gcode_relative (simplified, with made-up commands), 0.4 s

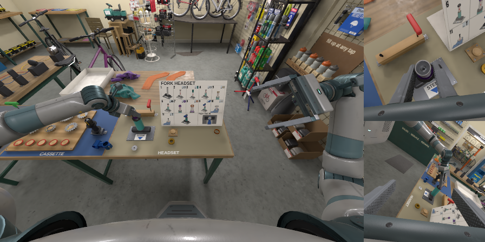R 432 -273 390, -9 96 -27, 89 19 40, 128. L 607 268 167, 48 -20 -85, -38 -93 0, 37. Base. Head 0 50. Camera 132 0 675, 64 0 -77, 0 -100 0

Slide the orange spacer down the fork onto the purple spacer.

T2 G91 G1 X-10.9 Y4.3 Z-1.1 A0.1 B0.1 C0.0 S48.9
